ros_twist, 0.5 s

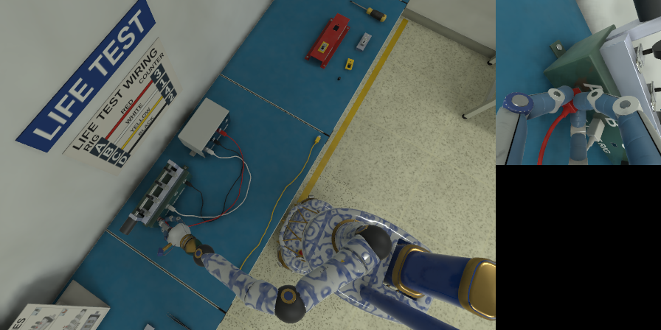R 747 281 53, 87 -6 -50, 18 -88 43, 6, tips 0 -15 145, 2 1 140, -13 7 146. Base. Camera 439 148 1139, 11 -21 -97, -89 -46 0

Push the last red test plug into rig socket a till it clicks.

twist: {linear: {x: 0.003, y: 0.001, z: 0.000}, angular: {x: 0.00, y: 0.00, z: 0.00}}
gripper: {position: 0.000}
thumb: {thumb_x: 0.002, thumb_y: -0.025, thumb_z: 0.014}
index: {index_x: 0.011, index_y: 0.005, index_z: 0.006}
middle: {middle_x: -0.022, middle_y: 0.026, middle_z: 0.019}
cmd_vel: {linear: {x: 0.000, y: 0.000}, angular: {z: 0.000}}
